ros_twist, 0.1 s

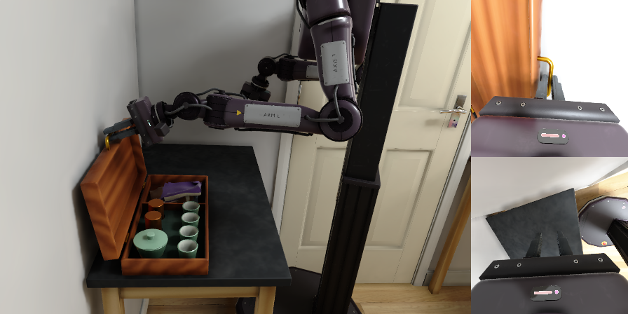R 339 -187 164, 31 5 -95, -93 -17 -31, 30. L 523 422 263, 86 35 -37, 35 14 93, 8. Base. Camera -9 1132 600, 25 -87 -41, -95 -30 6

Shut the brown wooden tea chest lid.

right_twist: {linear: {x: 0.000, y: 0.000, z: 0.000}, angular: {x: 0.00, y: 0.00, z: 0.00}}
right_gripper: {position: 0.030}
left_twist: {linear: {x: -0.065, y: -0.024, z: 0.010}, angular: {x: -0.13, y: 0.29, z: 0.00}}
left_gripper: {position: 0.007}
cmd_vel: {linear: {x: 0.000, y: 0.000}, angular: {z: 0.00}}
